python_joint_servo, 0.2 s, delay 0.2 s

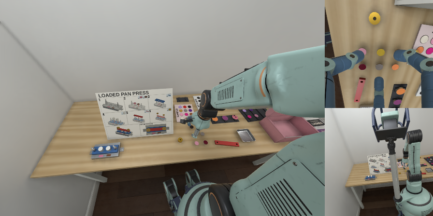R joints 17 -8 140 7 32 17, 270 -79 131, 10 -1 -100, 78 -63 8, 56, tips 0 -36 146, 31 18 147, -31 18 147. Torso joints 194. Base. Camera 50 185 659, 61 -21 -77, -33 -95 0
arm.servo_j([0.289, -0.139, 2.448, 0.130, 0.563, 0.289])
arm.gripper.move(0.056)
arm.move_thumb(0.000, -0.036, 0.146)
arm.move_index(0.031, 0.018, 0.147)
arm.move_middle(-0.031, 0.018, 0.147)
torso.move(0.194)
base.move(0.000, 0.000, 0.000)

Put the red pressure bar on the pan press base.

arm.servo_j([0.617, -0.124, 2.461, 0.217, 0.532, -0.216])
arm.move_thumb(0.000, -0.035, 0.146)
arm.move_middle(-0.031, 0.018, 0.146)
